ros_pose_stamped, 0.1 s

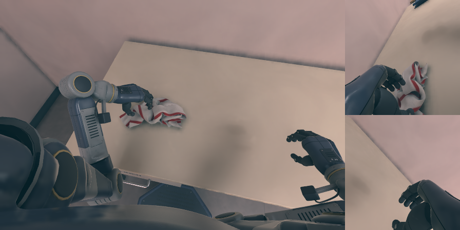R 347 -343 936, 38 0 -93, 90 25 37, 37, tips 15 21 124, 21 73 125, 4 72 125, -12 73 122, -27 76 110. L 383 199 935, 7 -8 -99, -62 78 -10, 52, tips 15 -14 124, 21 -80 125, 4 -81 125, -13 -81 122, -28 -83 109. Base. Head 12 60. Camera 97 14 1450, 49 10 -87, 21 -98 0
right_pose: {position: {x: 0.3467, y: -0.3431, z: 0.9360}, orientation: {x: 0.602, y: 0.775, z: 0.118, w: 0.152}}
right_gripper: {position: 0.0368}
right_thumb: {thumb_x: 0.0148, thumb_y: 0.0208, thumb_z: 0.1244}
right_index: {index_x: 0.0207, index_y: 0.0727, index_z: 0.1253}
right_middle: {middle_x: 0.0037, middle_y: 0.0725, middle_z: 0.1249}
right_ring: {ring_x: -0.0124, ring_y: 0.0729, ring_z: 0.1217}
right_little: {little_x: -0.0272, little_y: 0.0755, little_z: 0.1096}
left_pose: {position: {x: 0.3833, y: 0.1993, z: 0.9351}, orientation: {x: -0.331, y: 0.942, z: -0.047, w: 0.020}}
left_gripper: {position: 0.0516}
left_thumb: {thumb_x: 0.0148, thumb_y: -0.0138, thumb_z: 0.1241}
left_index: {index_x: 0.0212, index_y: -0.0802, index_z: 0.1253}
left_middle: {middle_x: 0.0039, middle_y: -0.0807, middle_z: 0.1251}
left_ring: {ring_x: -0.0125, ring_y: -0.0811, ring_z: 0.1216}
left_little: {little_x: -0.0279, little_y: -0.0833, little_z: 0.1093}
base: {forward: 0.0000, left: 0.0000, turn_left: 0.000}
head: {pan: 0.211, tilt: 1.048}

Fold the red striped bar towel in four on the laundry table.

right_pose: {position: {x: 0.3471, y: -0.3430, z: 0.9359}, orientation: {x: 0.602, y: 0.775, z: 0.118, w: 0.152}}
right_gripper: {position: 0.0367}
right_thumb: {thumb_x: 0.0147, thumb_y: 0.0211, thumb_z: 0.1243}
right_index: {index_x: 0.0209, index_y: 0.0733, index_z: 0.1250}
right_middle: {middle_x: 0.0040, middle_y: 0.0728, middle_z: 0.1249}
right_ring: {ring_x: -0.0123, ring_y: 0.0730, ring_z: 0.1217}
right_little: {little_x: -0.0271, little_y: 0.0755, little_z: 0.1096}
left_pose: {position: {x: 0.3877, y: 0.2301, z: 0.9276}, orientation: {x: -0.277, y: 0.960, z: -0.034, w: 0.014}}
left_gripper: {position: 0.0517}
left_thumb: {thumb_x: 0.0150, thumb_y: -0.0138, thumb_z: 0.1240}
left_index: {index_x: 0.0212, index_y: -0.0804, index_z: 0.1253}
left_ring: {ring_x: -0.0125, ring_y: -0.0812, ring_z: 0.1216}
left_little: {little_x: -0.0278, little_y: -0.0834, little_z: 0.1093}
base: {forward: 0.0000, left: -0.0002, turn_left: 0.000}
head: {pan: 0.210, tilt: 1.046}
